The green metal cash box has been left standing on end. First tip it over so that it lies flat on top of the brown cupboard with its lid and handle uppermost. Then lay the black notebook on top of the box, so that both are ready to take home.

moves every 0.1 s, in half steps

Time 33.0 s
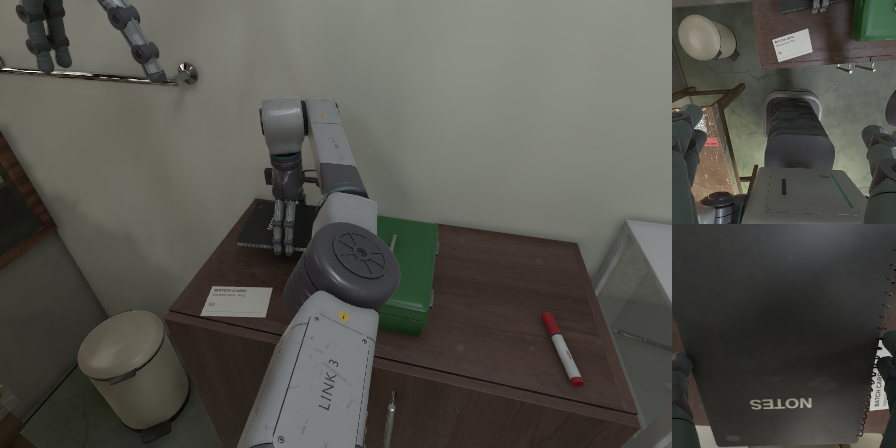C537 R479622413500600500487500401126t500417641i512584640m488584641e503575322 L439528360500600500593500463126t500575645i512426647m488426647e354505340

R527414482497472499500
R536438476497464499500
R539460473497462499500
R539474473497462499500
R540482475497462499500
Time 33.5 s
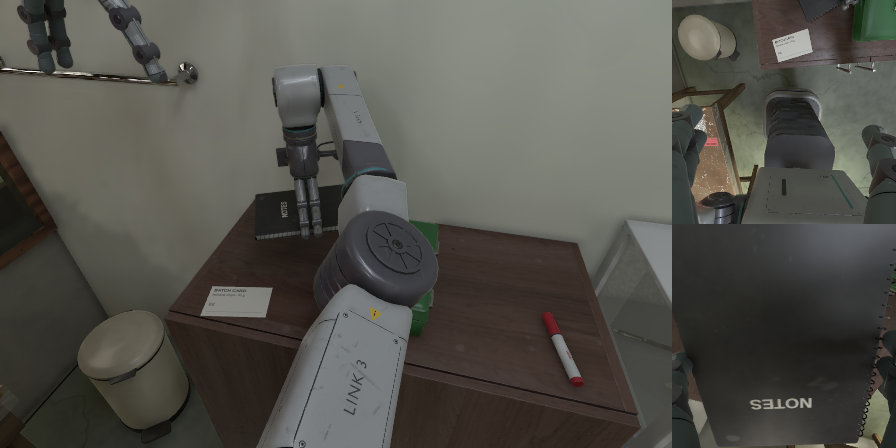C537 R488610408502600498520498402126t500417641i512584640m488584641e512570320 L439528360500600500593500463126t500575645i512426647m488426647e354505340

R540490475497462499500
R539494473497462499500
R539496473497462499500
R542496474497462499500e528512488
R540498475497464499500
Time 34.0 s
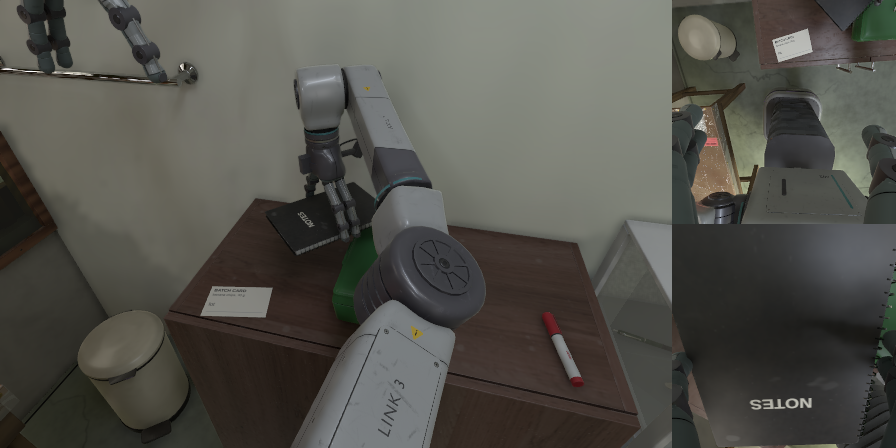C537 R499610402504600497553496415126t500417641i512584640m488584641e522572315 L439528360500600500593500463126t500575645i512426647m488426647e354505340

R540498475497462499500
R540496475497462499500
R541496472497462499500
R543498472497462499500
R543500472497462499500
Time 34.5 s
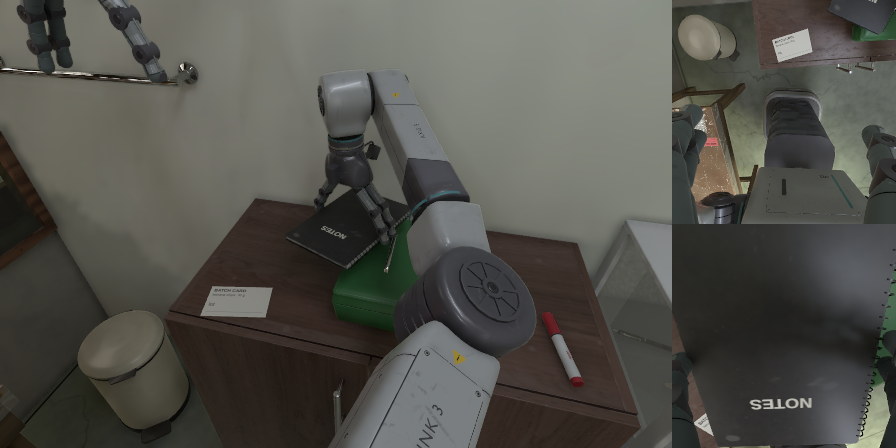C537 R509610396506600497577493436126t500417641i512584640m488584641e532574310 L439528360500600500593500463126t500575645i512426647m488426647e354505340

R545502473497464499500
R549502470497462497500
R547502470497464499500e533494473
R545504471497470499500t500532509i500471509e532490471
R542504474499476498500
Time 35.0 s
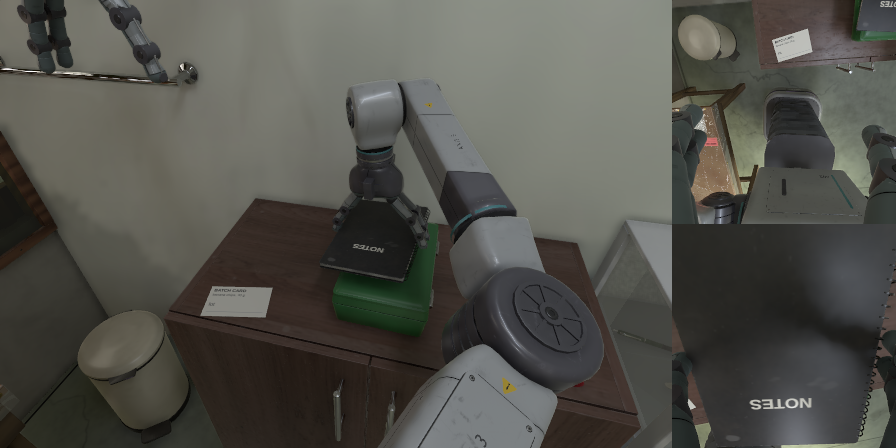C537 R523612388509600497594491466126t500417641i512583640m488584641e542573302 L440528360500600500593500463126t500575645i512426647m488426647e354505340

R535504479500482500500
R522502485500490500500
hold
hold
hold
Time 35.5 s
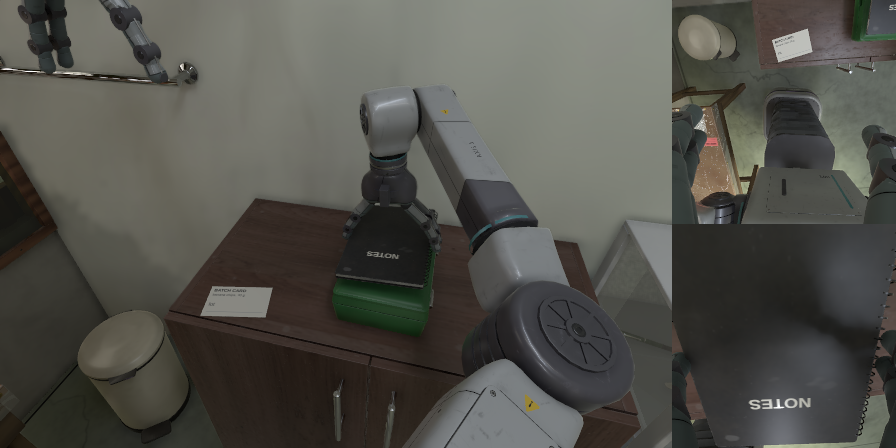C537 R527613386509600498596491472126t500416640i512583641m488583641e546574298 L440528360500600500593500463126t500575645i512426647m488426647e354505340

hold
hold
R497494499500498500500
hold
hold
hold
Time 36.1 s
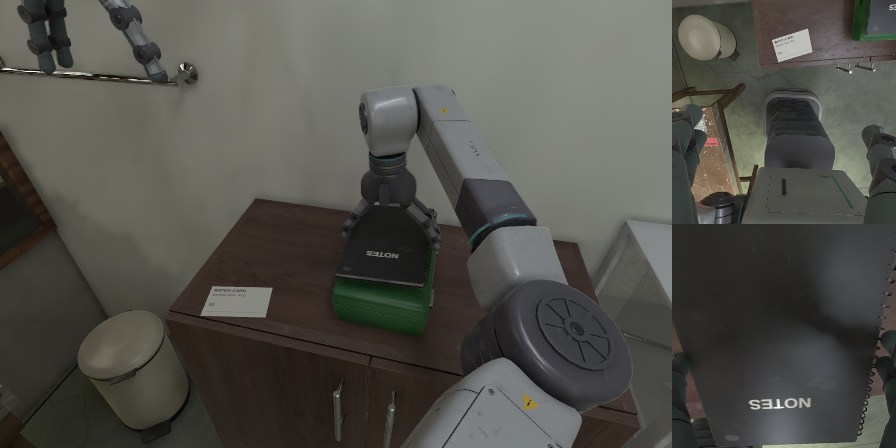C537 R527613387509600497596491473126t500416640i512583641m488583641e546574298 L440528360500600500593500463126t500575645i512426647m488426647e354505340

R497506499
R497514499
R499520498
R499520498499502498500
R499516498
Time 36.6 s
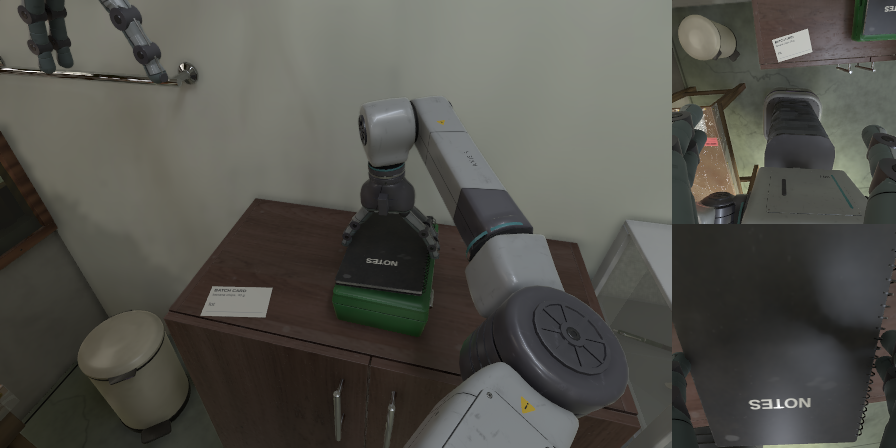C537 R527618387510599497596490472126t500416640i512583641m488583641e546575298 L440528360500600500593500463126t500575645i512426647m488426647e354505340

R497508499
hold
hold
hold
Rt500517507i500487506m500486506
Rt500501500i500500501m500500501
